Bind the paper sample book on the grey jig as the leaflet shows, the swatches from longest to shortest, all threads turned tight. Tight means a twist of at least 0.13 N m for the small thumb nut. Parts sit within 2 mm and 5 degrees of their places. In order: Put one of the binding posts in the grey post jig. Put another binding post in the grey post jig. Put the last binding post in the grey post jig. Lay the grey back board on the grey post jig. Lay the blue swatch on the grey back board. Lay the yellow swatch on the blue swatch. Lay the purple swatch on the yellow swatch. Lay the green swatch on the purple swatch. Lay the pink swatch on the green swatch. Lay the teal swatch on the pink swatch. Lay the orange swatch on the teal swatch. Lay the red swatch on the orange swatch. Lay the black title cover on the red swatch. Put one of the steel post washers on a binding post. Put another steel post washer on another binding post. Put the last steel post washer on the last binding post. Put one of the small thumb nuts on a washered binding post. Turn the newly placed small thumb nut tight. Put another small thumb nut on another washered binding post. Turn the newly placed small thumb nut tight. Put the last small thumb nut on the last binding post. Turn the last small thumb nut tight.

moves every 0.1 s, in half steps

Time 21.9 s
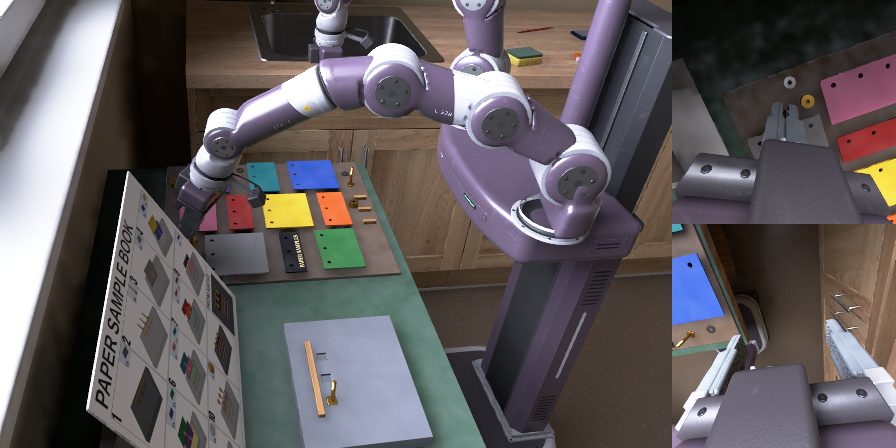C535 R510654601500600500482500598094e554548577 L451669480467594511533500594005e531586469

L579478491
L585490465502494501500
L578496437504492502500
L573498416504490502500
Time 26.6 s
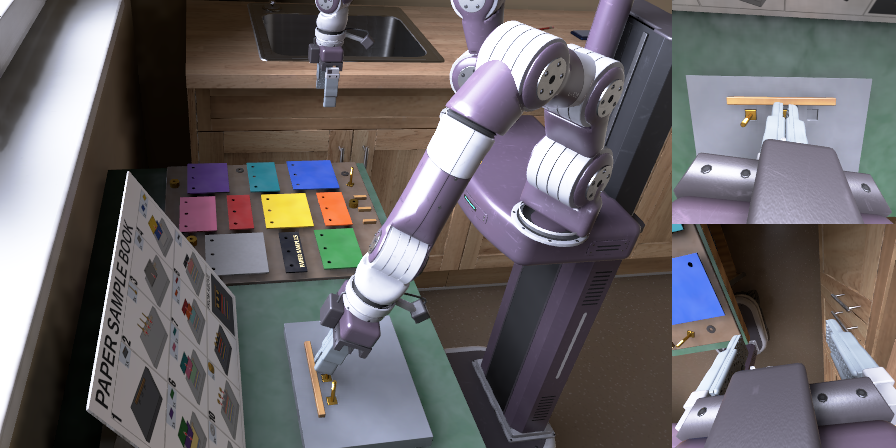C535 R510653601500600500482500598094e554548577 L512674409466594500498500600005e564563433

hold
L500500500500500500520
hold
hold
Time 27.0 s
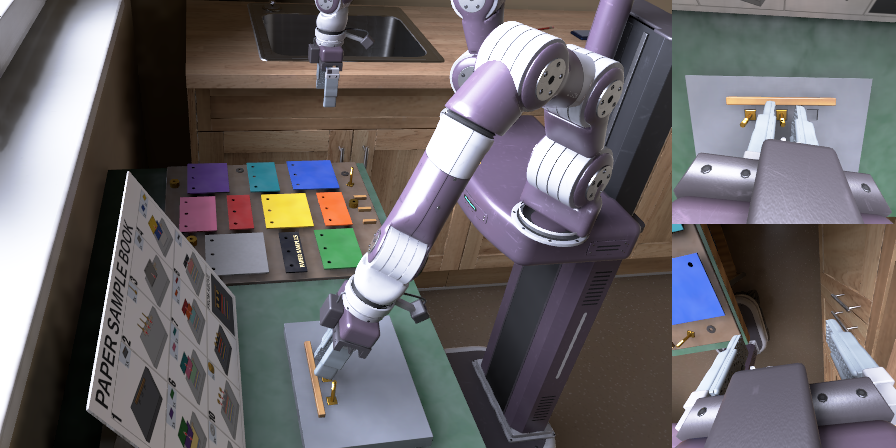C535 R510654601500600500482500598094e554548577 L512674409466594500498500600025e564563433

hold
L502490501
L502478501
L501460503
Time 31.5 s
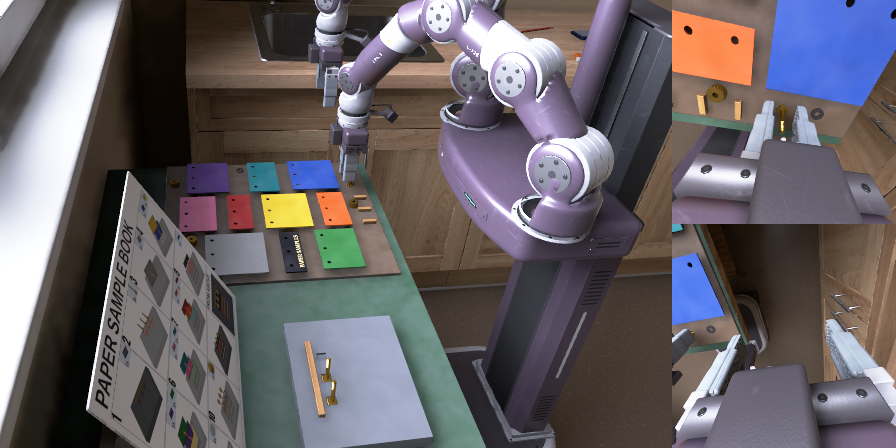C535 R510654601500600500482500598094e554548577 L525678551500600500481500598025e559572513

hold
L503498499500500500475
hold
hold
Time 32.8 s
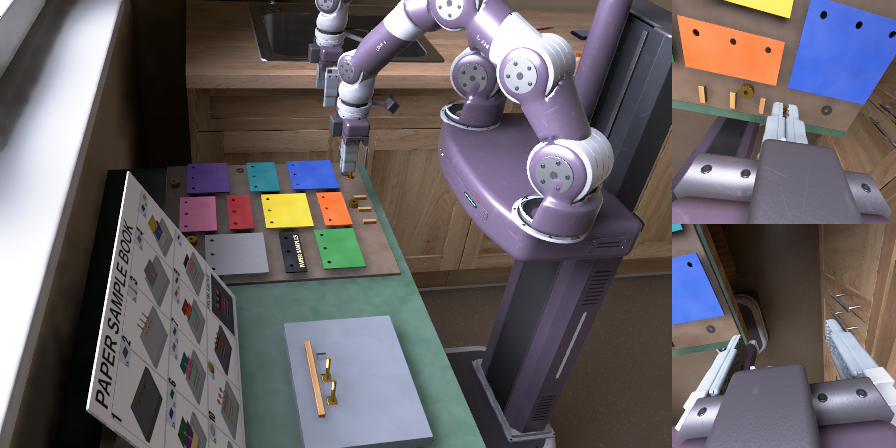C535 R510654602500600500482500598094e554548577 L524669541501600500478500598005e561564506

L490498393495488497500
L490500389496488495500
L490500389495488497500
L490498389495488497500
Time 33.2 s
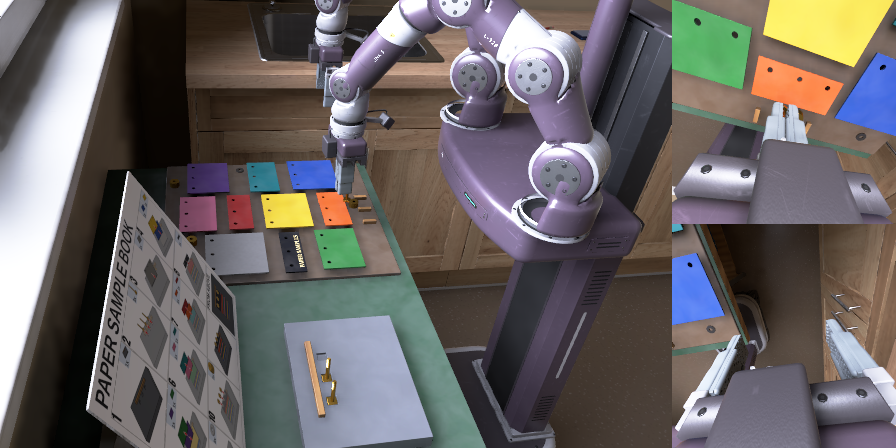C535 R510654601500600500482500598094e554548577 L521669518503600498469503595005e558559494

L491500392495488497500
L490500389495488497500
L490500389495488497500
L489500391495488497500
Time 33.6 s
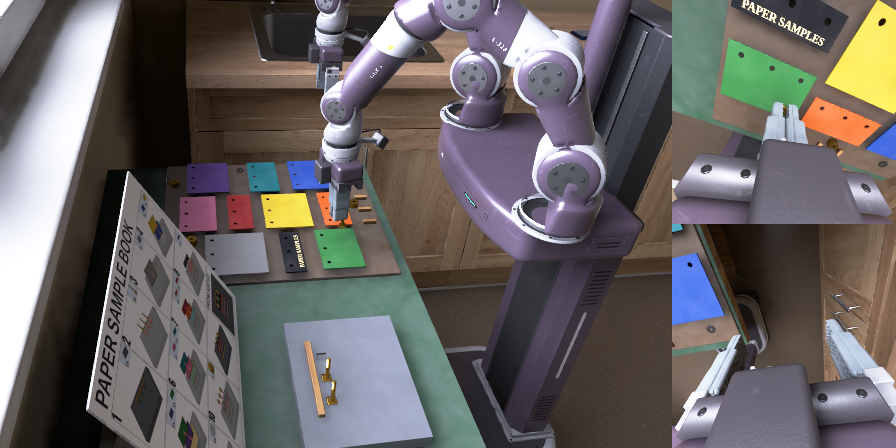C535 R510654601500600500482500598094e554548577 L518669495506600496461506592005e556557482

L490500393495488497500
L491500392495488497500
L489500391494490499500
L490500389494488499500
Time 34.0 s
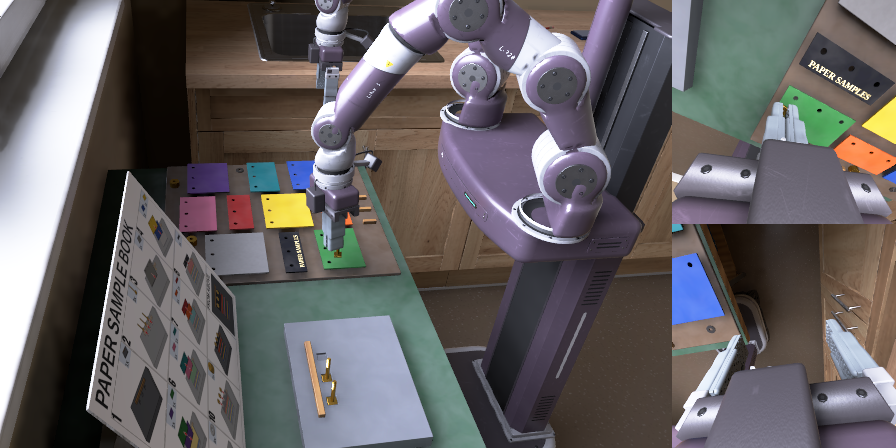C535 R510654601500600500482500598094e554548577 L516669472508600494454509588005e553557470

L490498389495488497500
L490500389495488497500
L490500389495488497500
L490500389495488497500
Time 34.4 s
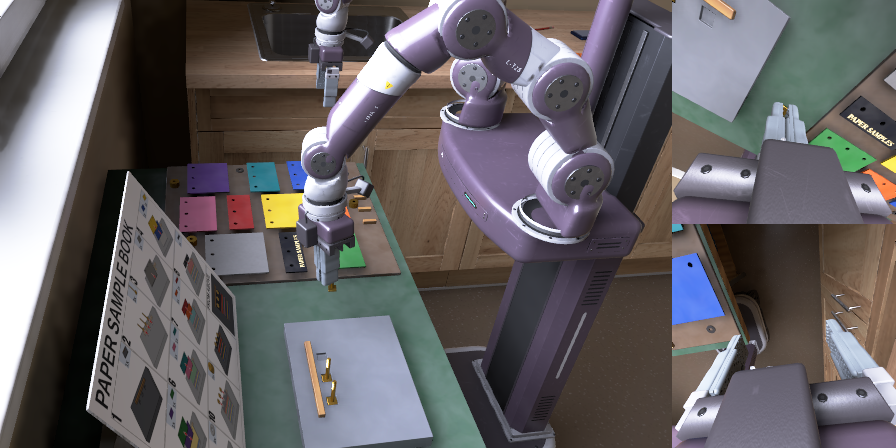C535 R510654601500600500482500598094e554548577 L513669449511599493446512583005e551559458

L487500390495490497500
L489500391495490497500
L490500398494488499500
L492504415496490500500
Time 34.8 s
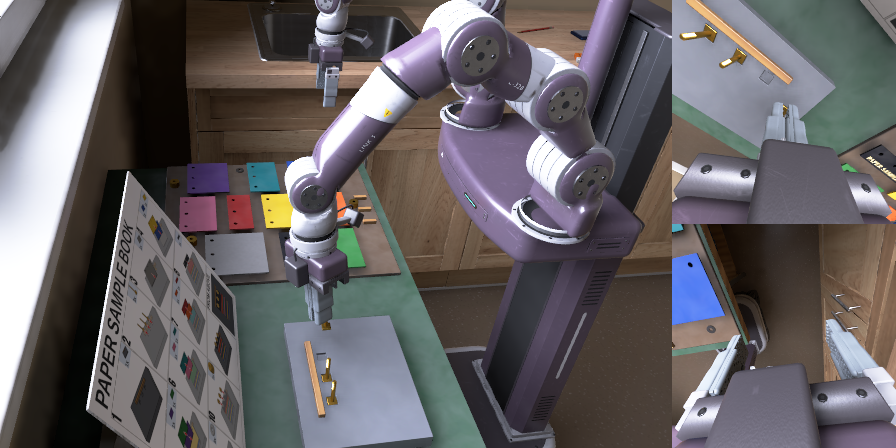C535 R510654601500600500482500598094e554548577 L510670427514599492439515578005e549563446

L495510439496494498500
L499512468
L499510488
L499506497499500502500
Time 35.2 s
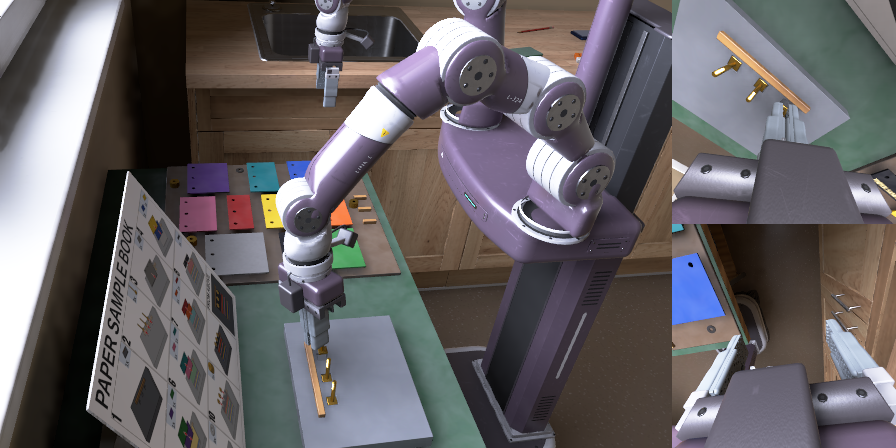C535 R510653601500600500482500598094e554548577 L509672418515598491437517576005e547566442

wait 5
L502498501
hold
hold
L502500501
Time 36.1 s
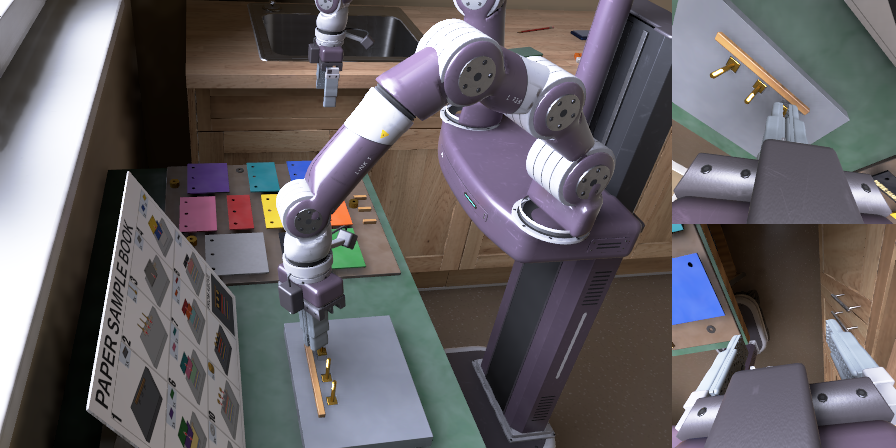C535 R510654601500600500482500598094e554548577 L509672418514599491437516576005e547567442

hold
L502498501
hold
L504502500500498500500
L505506498499496502500
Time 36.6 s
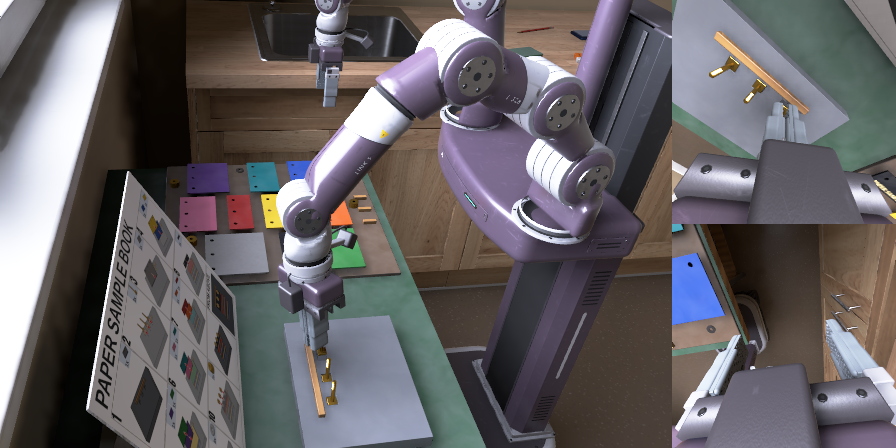C535 R510654601500600500482500598094e554548577 L509673419515599491437516576005e547567442

L506508497499494502500
L504506497
L502506496
L501504498
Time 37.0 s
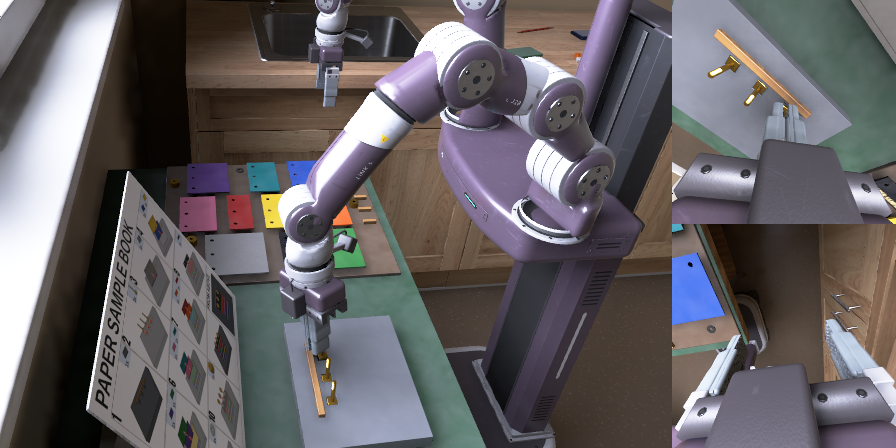C535 R510653601500600500482500598094e554548577 L510674418514599491435516574005e547568441

L500502500
L499502502
L496502503
L495502504
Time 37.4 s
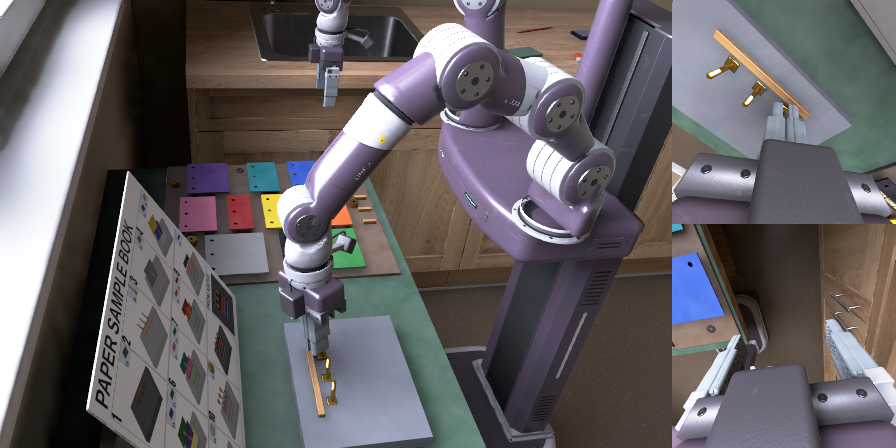C535 R510653601500600500482500598094e554548577 L510675418515598491435517574005e546568441

L499504502502498505500
L501504498504498509500
L504502497508500515500
L505502498511500517500
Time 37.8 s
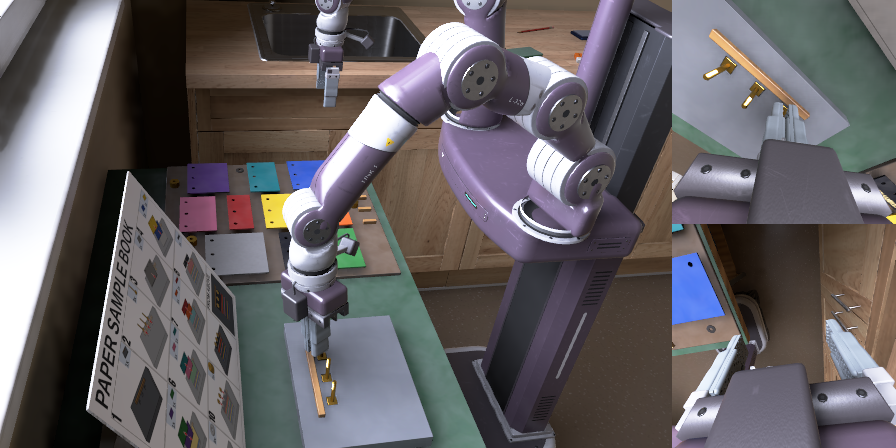C535 R510653601500600500482500598094e554548577 L510675418509599494434510574005e548567440

L505502498511498514500
L505502498508498511500
L504502497503500506500
L503502499
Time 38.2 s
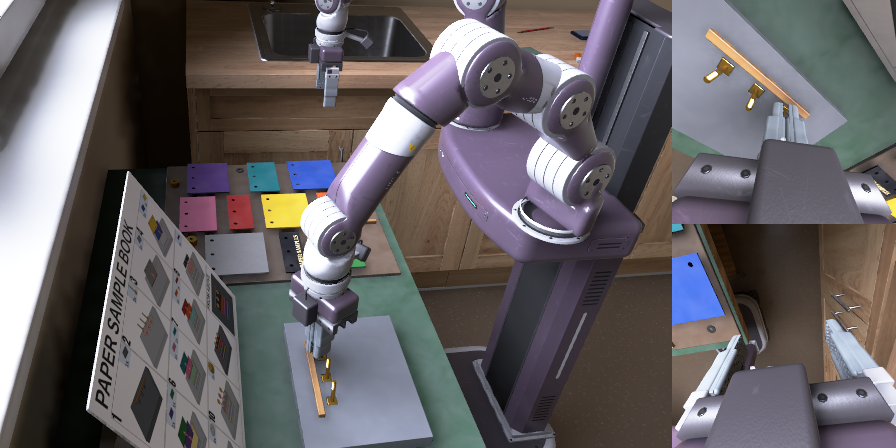C535 R510654601500600500482500598094e554548577 L510675418500600500433500574005e551565438

hold
hold
L503502499500500500520
hold
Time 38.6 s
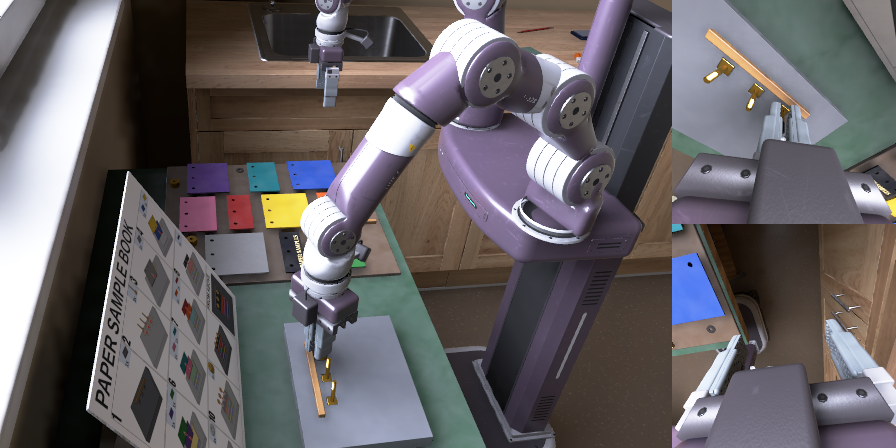C535 R510654601500600500482500598094e554548577 L510676418500600500433500574024e551565437

hold
hold
R502492501 L502490501
R503480499 L502480501
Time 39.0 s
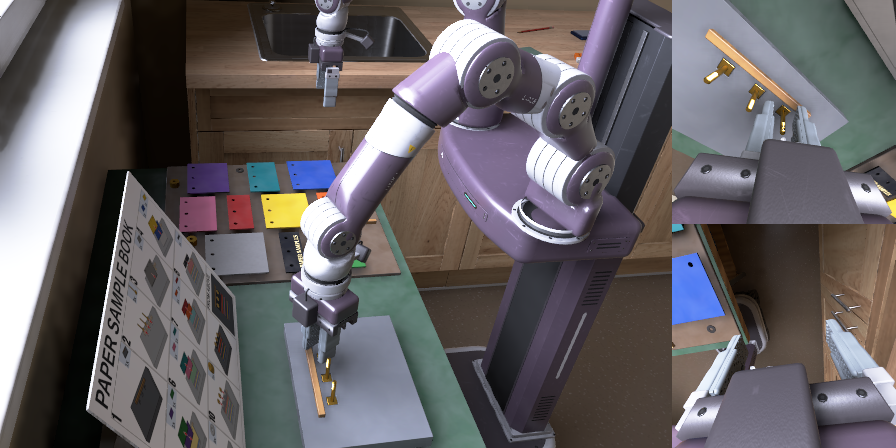C535 R510653601500600500482500598094e554548577 L510675418500600500433500574025e551565438

R501462498 L502462501
R500442496 L502442501
R495442484499500502460 L496438507501502503512
R486460461497500501460 L486452518503506504500
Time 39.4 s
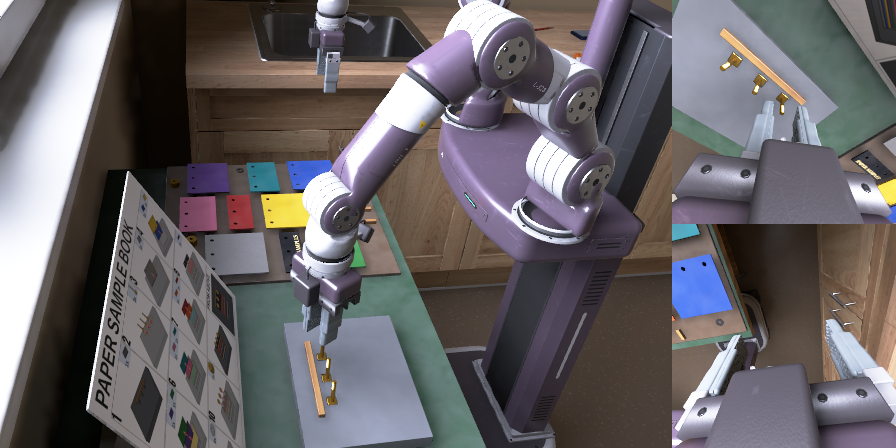C535 R510643600499600500482500598089e559544573 L510665419499600500433499574037e555559440

R475486435495500502460 L475472530503510504500
R464510414492500503479 L468492540503512506500
R459524400491500504500 L463504546504514509500
R460526398491502504500 L465506547504514509500
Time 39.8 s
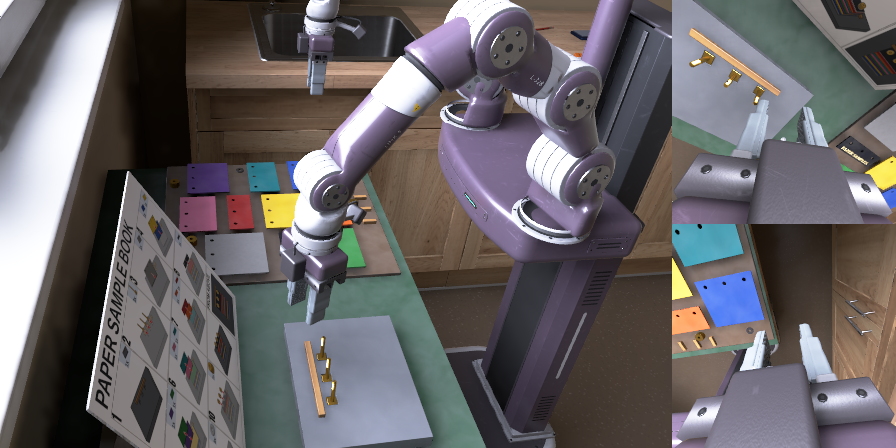C535 R502643583498600496482503598037e556544568 L503662426495600503440495580037e554558444

R462526399490502506500 L465504545504514509500
R464526400490500506500 L465504545504514509500
R461526401490500506500 L465506547504514509500
R459524400490500506500 L465506547504514509500
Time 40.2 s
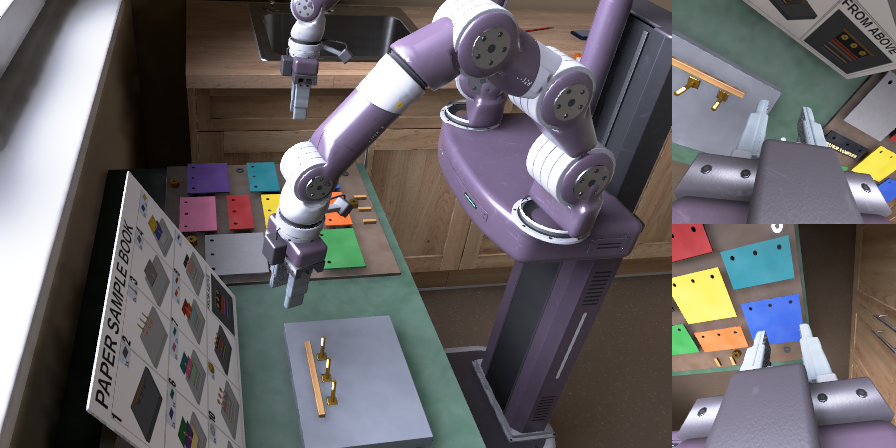C535 R494649562494599491483508598037e550547562 L495664436490599506449489585037e551560448

R462526399490500506500 L465504547504514509500
R461526401490502506500 L465504545504514509500
R461526401489502503500 L465504545504514509500
R461524401491500504500 L467506546505514507500
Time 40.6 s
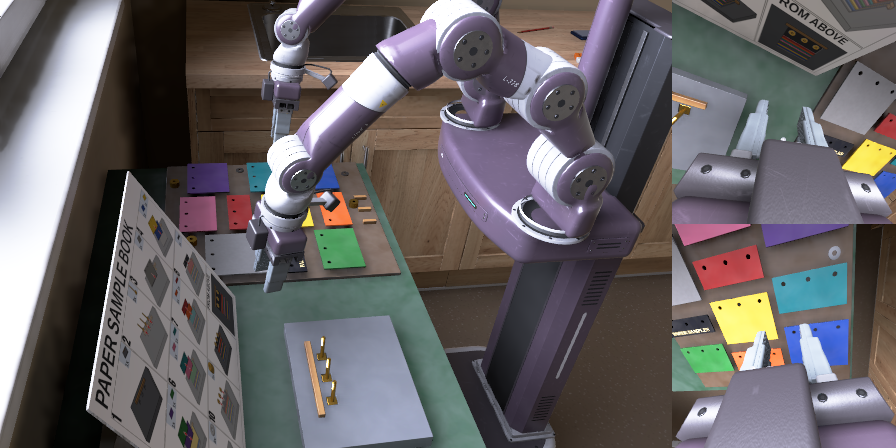C535 R485655540492598485484514598037e542553554 L488665446485598510459484590037e548562452

R461526401490500506500 L465504547506514510500
R461526401490502506500 L465504545506514510500
R459526400490502506500 L465504545504514509500
R458526397490500506500 L465504547504514509500
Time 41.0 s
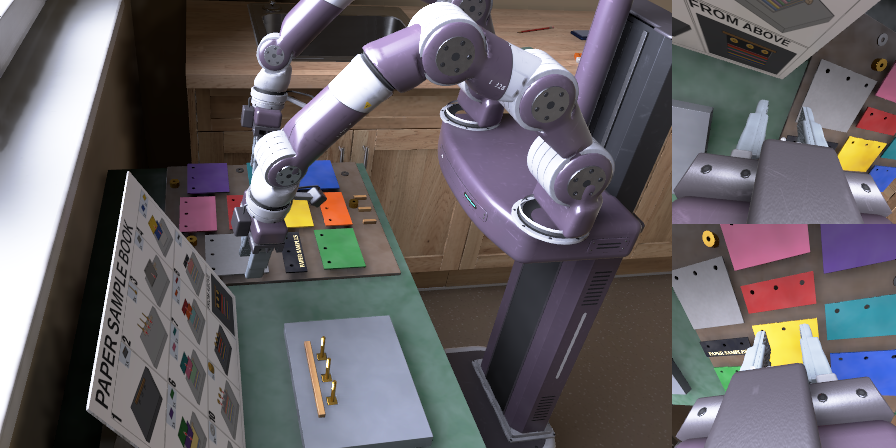C535 R476660519489597479484519597037e534560544 L480666456480597515470479593037e544566455

R458526397490500506500 L464504549504514509500
R461526401490500506500 L465506545504514509500
R467530415490500506500 L471512539504512509500
R476538438493500505500 L480524530503508506500
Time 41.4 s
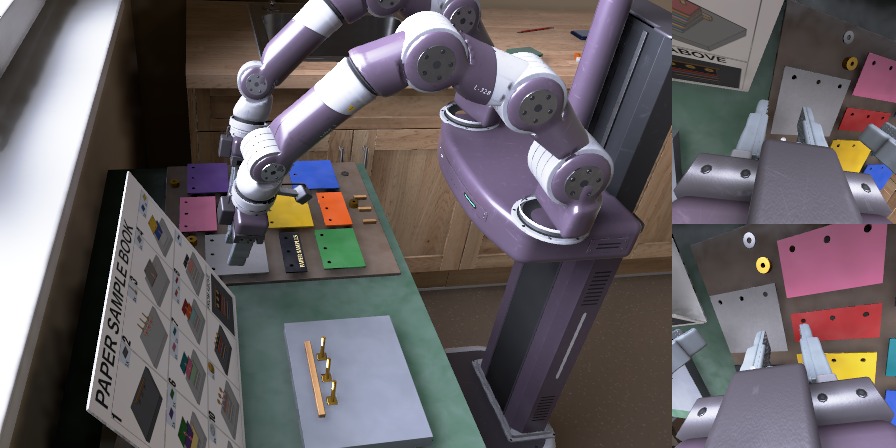C535 R467667499486595474483524596037e528571534 L472669466477595520480475595037e540570459

R486536461 L488528519503506504500
R495528484496502503500 L495524509501502503500
R500518496 L501516503
hold
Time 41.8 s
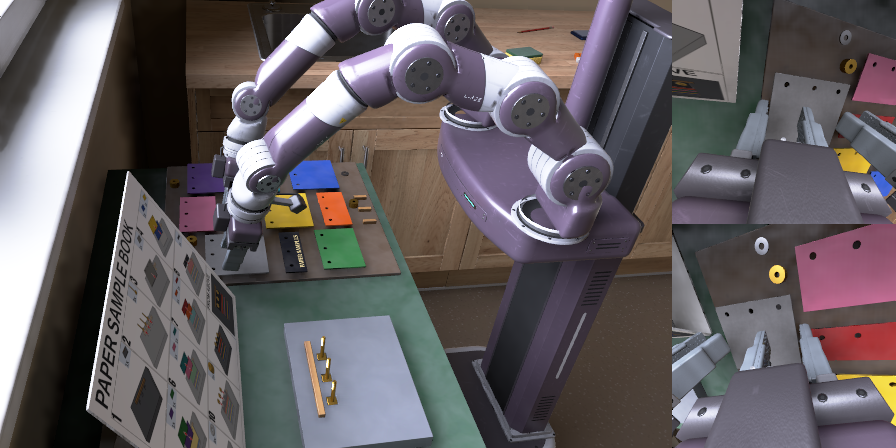C535 R465673493484595472483526595037e526577531 L470674468476595522483474595037e538575459

hold
R502500501 L503498499
hold
hold
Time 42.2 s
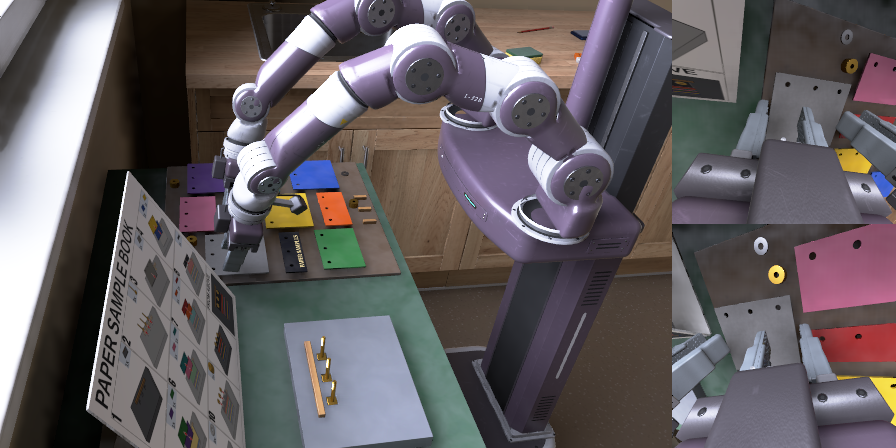C535 R465673493484595472483526595037e526577531 L470674468475594522483474595037e538575459

hold
R500498504
hold
hold
hold
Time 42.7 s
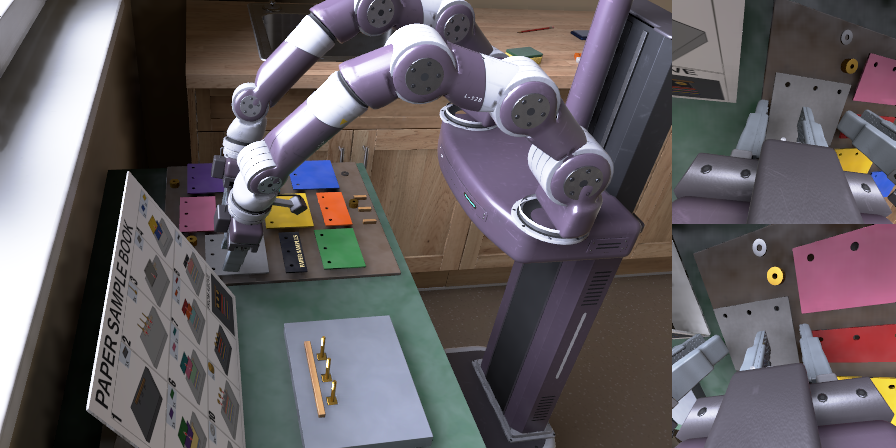C535 R465673494484595472483526595037e525577531 L470674468475594522483474595037e538575459

R502506496 L501504503
R502512492 L500512504
R501520489 L499522506
R502524488499498502500 L498528508
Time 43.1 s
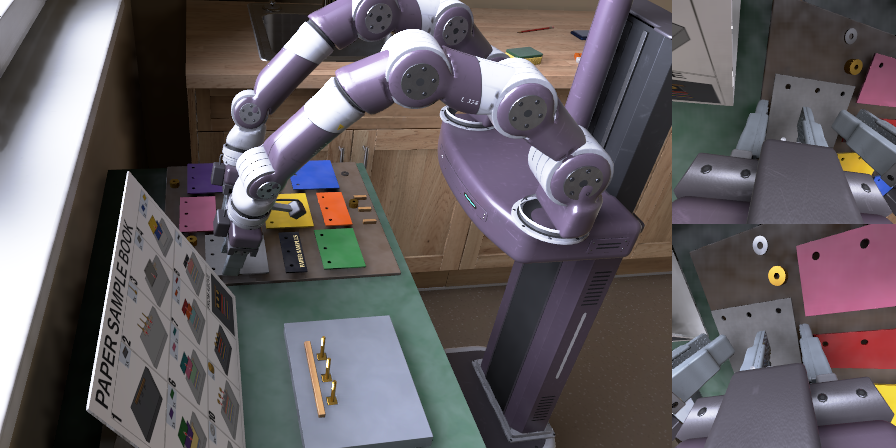C535 R465677492484595472483526595037e525579530 L470678469476594522483474595037e537577460

R503524490 L500524509
R503518495 L501518507
R504508497 L502510505
R504502497 L502502505
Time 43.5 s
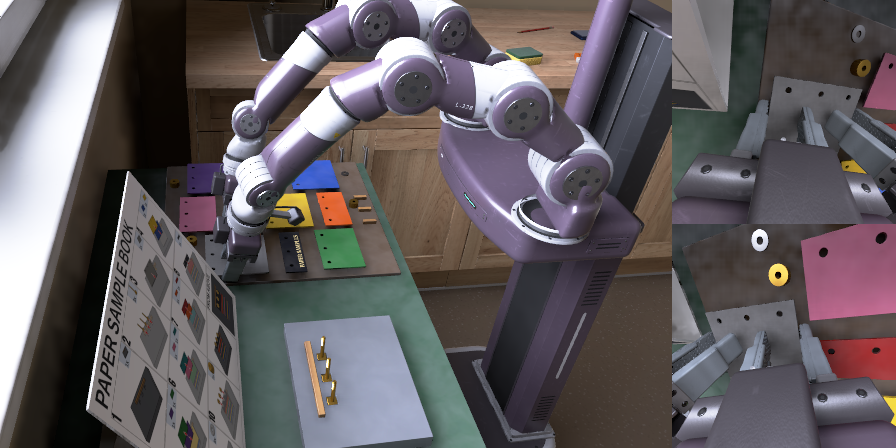C535 R465681491484594471482526595037e524582529 L470682470475594522483474595037e535580460

R502500496 L502498505
R502498496 L502498505
R502496496 L502496505
R504490497 L502490505
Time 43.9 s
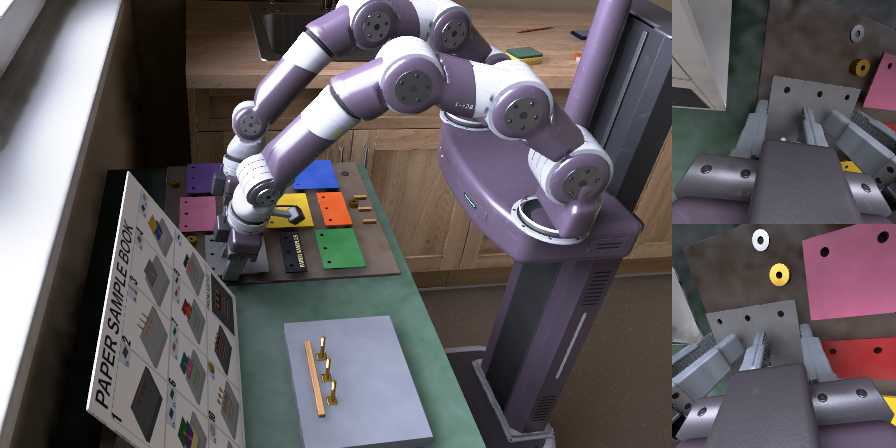C535 R465680490484594472483526595038e524582529 L470681471475595521483474595038e536580461

R506476497 L504476505
R513460497 L512460506
R533446501 L534446508
R555438502498500499500 L554438510
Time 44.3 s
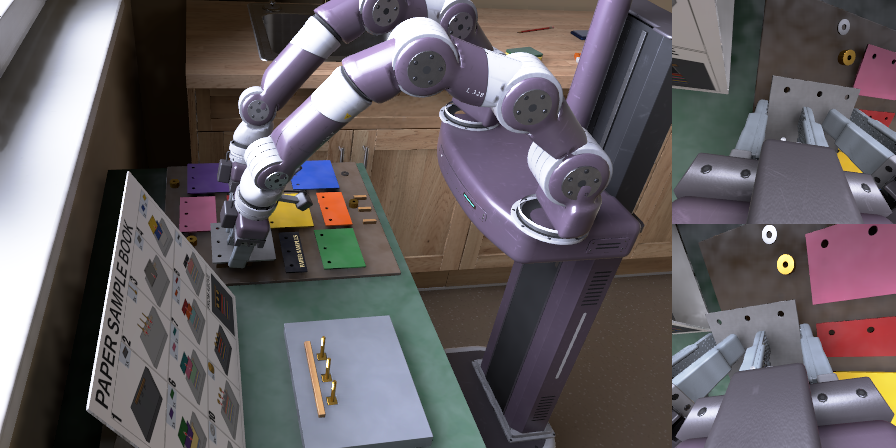C535 R469672491483594472483526595038e527575530 L474673471475594521483474595038e539573461

R571442489 L570444496
R576454470 L575458476
R576472440 L576474449
R573484420 L573486428
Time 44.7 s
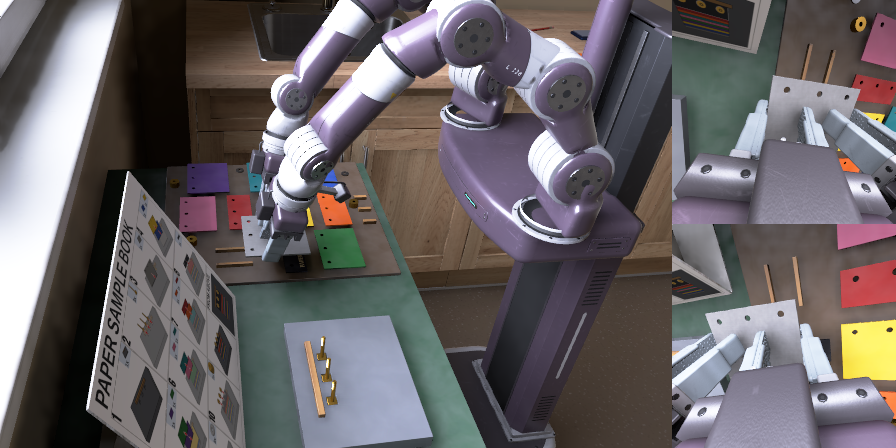C535 R485664483483594472483526595038e538564528 L489665463474594521483474595038e551560458

R571490411 L572492418
R569490410 L572492418
R570488412498498499500 L572492418
R567488418 L567494422
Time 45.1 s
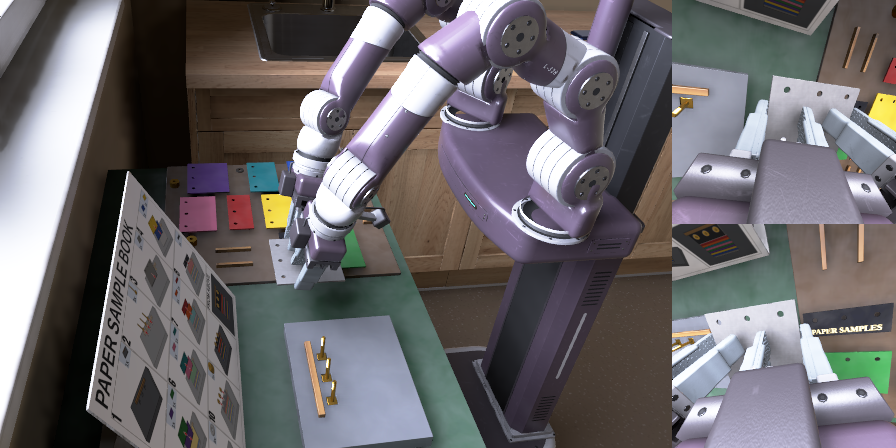C535 R499662464484595472483525595037e546563518 L504663445474594522483473595038e560556449

R553492433 L554494440
R535494455 L538496461
R518494478 L520498483
hold
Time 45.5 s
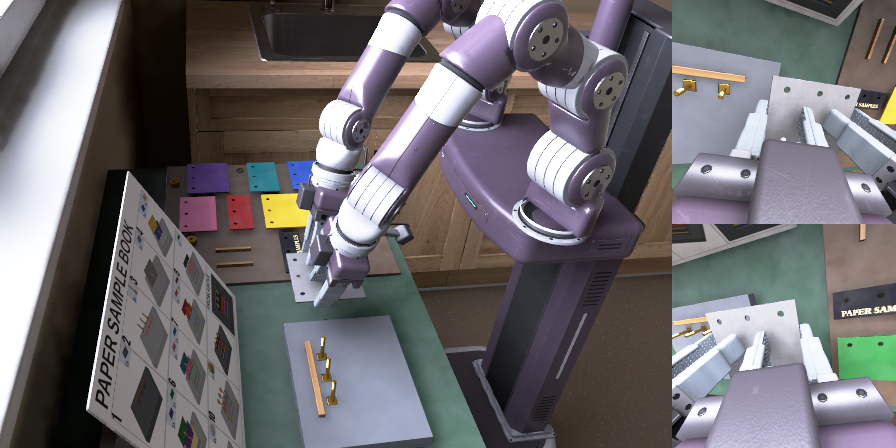C535 R505662456484595472483525595038e550563513 L510663437475594522483474595038e564554444

R503498499
hold
R504498497 L505498503
R512496486 L513498493
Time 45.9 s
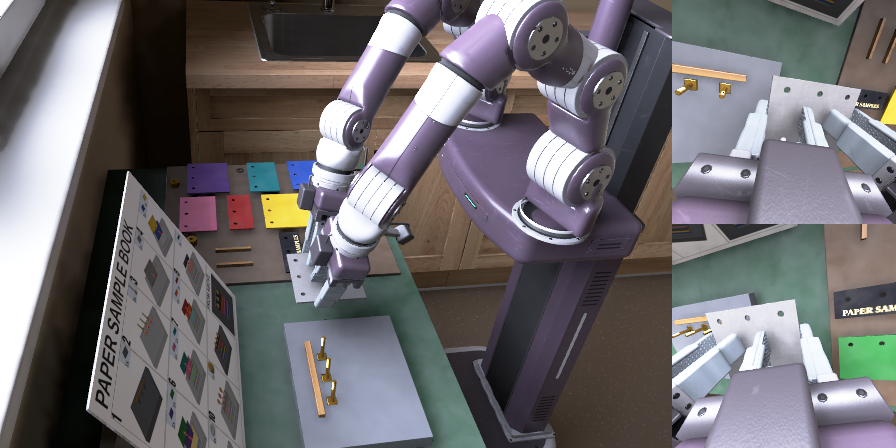C535 R506662456484595472483525595038e550563513 L510663436475594521483474595038e565554444

R524494472 L524496479
R538494452 L540494458
R552492434 L554492440
R560490423 L562492428
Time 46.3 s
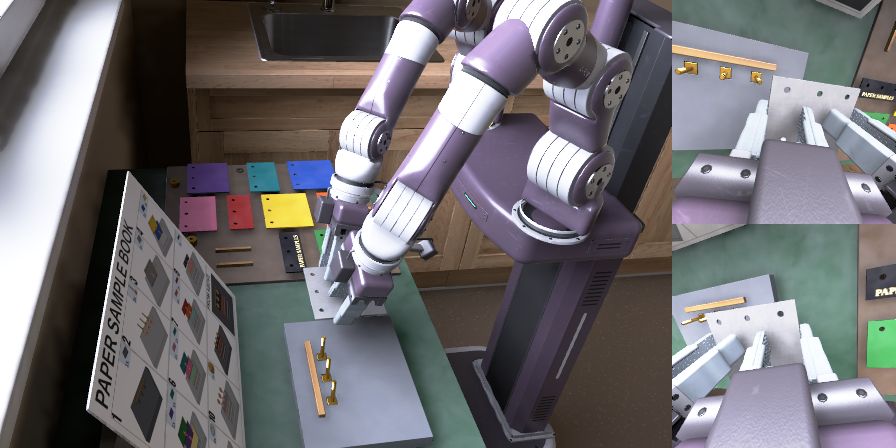C535 R515661445484595472483525595038e554564508 L519662425475594522483474595038e569554440

R565492421 L564494427
R565492421 L564494427498500499500
R562492424 L564494429
R556500430 L557500437
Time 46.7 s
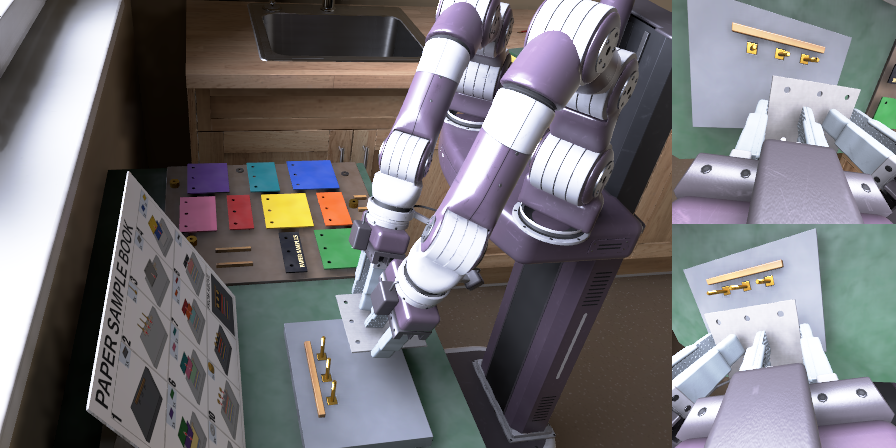C535 R528660428484595472483525595038e561569499 L532660409474594521483474595038e576553432

R545510442 L547512448
R526522464 L527524469
R509528482 L508532488
R495524493 L496526500
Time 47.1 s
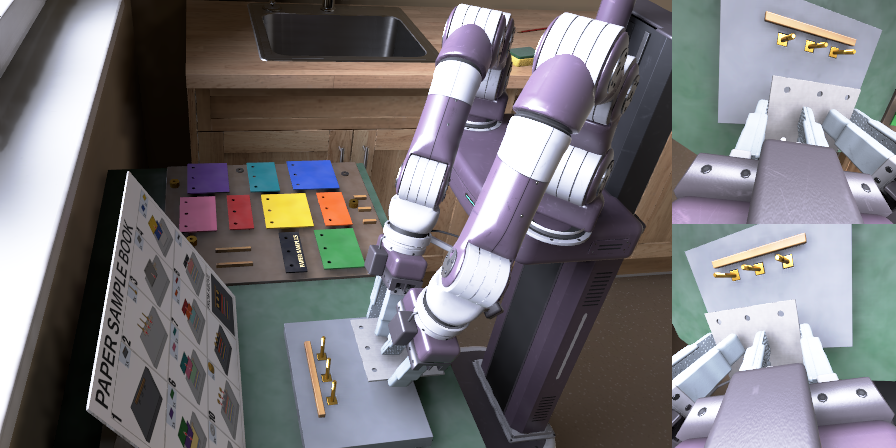C535 R532665421484595472483525595038e563575494 L536666402475594521483474595038e577557426

R488514496 L489514503
R489506499 L491506504
R492500498 L493502505
R496498498 L497500505
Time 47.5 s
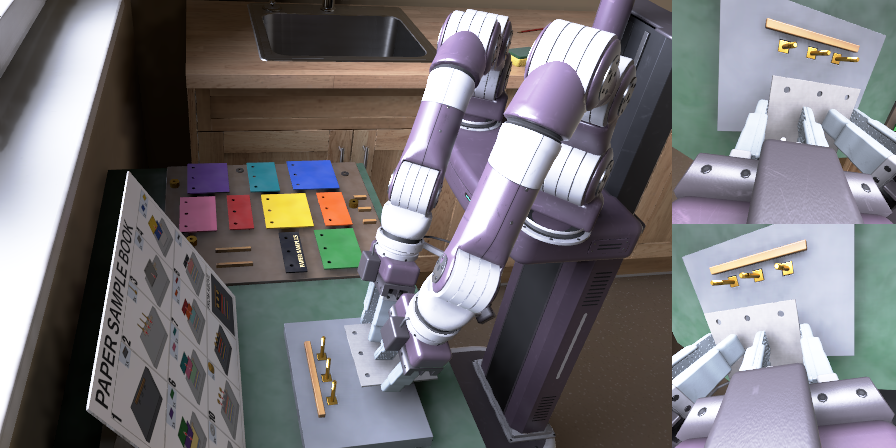C535 R530667421484595472483525595038e562578493 L534667402475595520482475595038e575559425

hold
hold
R491496500 L491500504
R479496498 L480500503
R466498496 L467500503
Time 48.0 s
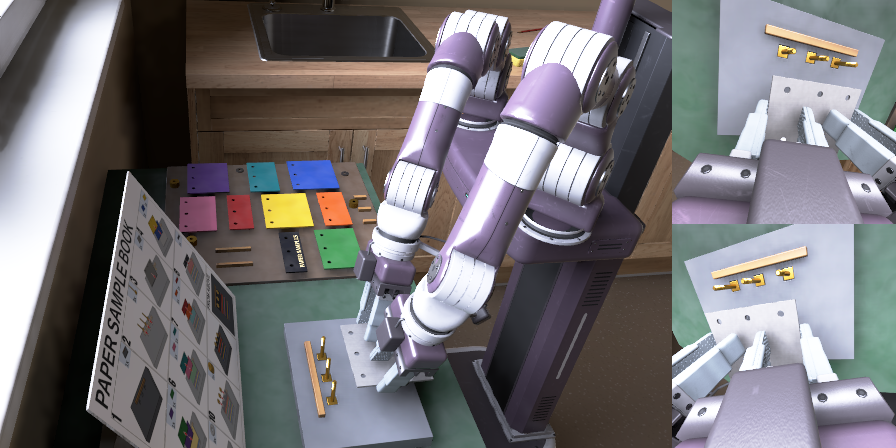C535 R528667421484595472483525595038e561579493 L532668401475595520482475595038e574559425

R459496497 L461500502
R463496497 L464502504
R471500496 L471502503
R481500497 L483502502
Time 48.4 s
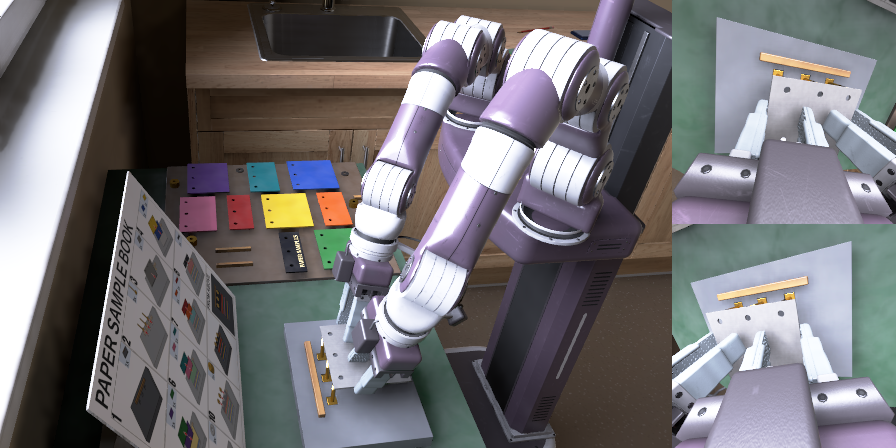C535 R520667420484595472483525595038e557582492 L524668401475595520482475595038e570562424

R490502497 L491504504
R496504500 L496506507
R497504501 L499506506
R500504500 L499506506
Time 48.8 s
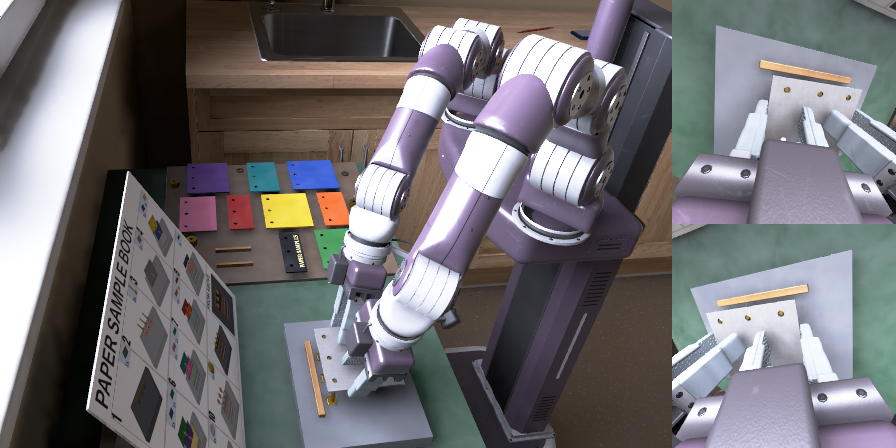C535 R518668420484595472483525595038e556584492 L522670400475595520482475595038e569563423

L501504507
R502500501
hold
hold
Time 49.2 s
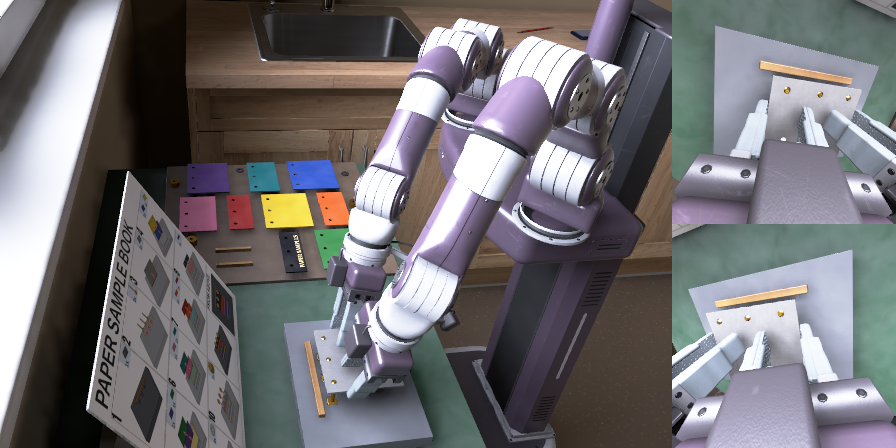C535 R518669420484595472483525595038e556584492 L522670401475595520482475595038e568564423

hold
R501506498 L502508505
R501516498 L503518506
R502524501 L503526508
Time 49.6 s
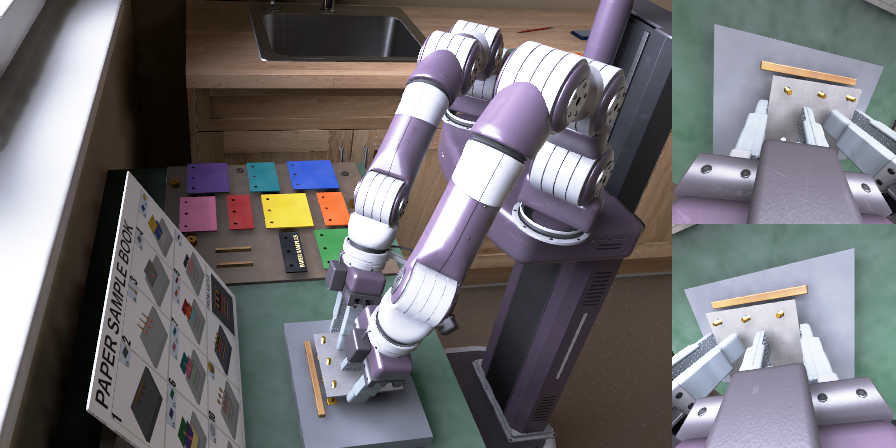C535 R518672420484595472483525595038e555586491 L522673400475595520482475595038e568565422

R502528501 L501530507
R500522500 L501524507
R500512500 L501514507
R502504501 L503506508
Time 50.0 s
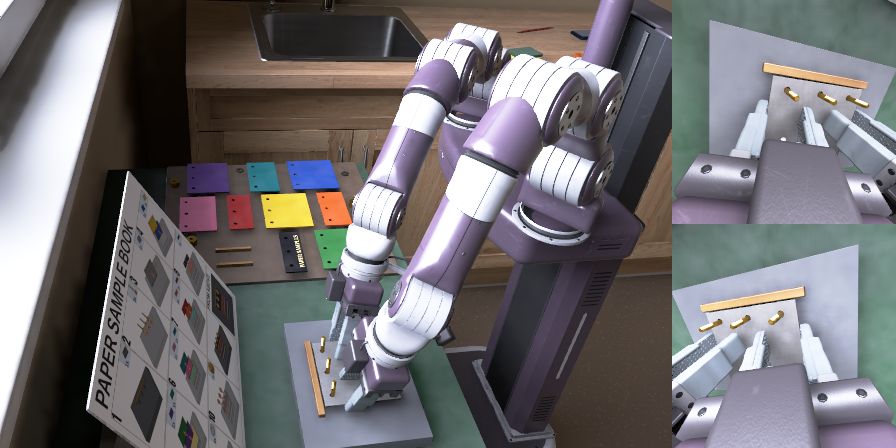C535 R518676420484595472483525595038e555589491 L522678401475595520482475595038e566568421

hold
hold
hold
R501498503 L503498504
R500496504 L502498501
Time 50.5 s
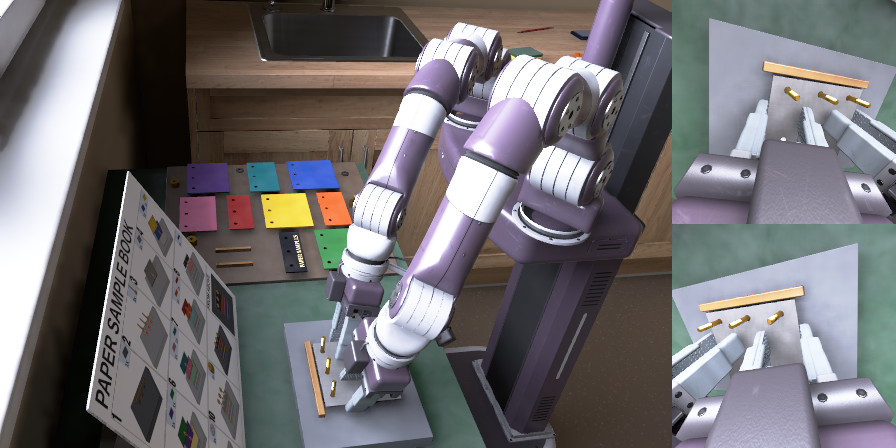C535 R518676420484595472483526595037e555589491 L523678400475595521482475595037e566568421

R500494509 L504496497
R498492512 L504492493
R498480512 L504480493
R498470517500500500494 L503468499
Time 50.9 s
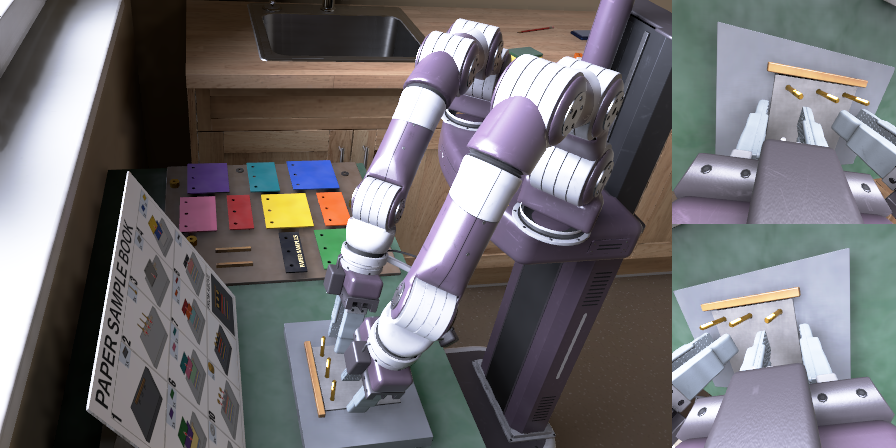C535 R518674422484594471482526595037e555586492 L523675399475594521483474595037e567568420

R497462532 L500462518
R496464552501500498500 L497464541501502498500
R495476576 L493476571
R491492596502500496500 L490492594
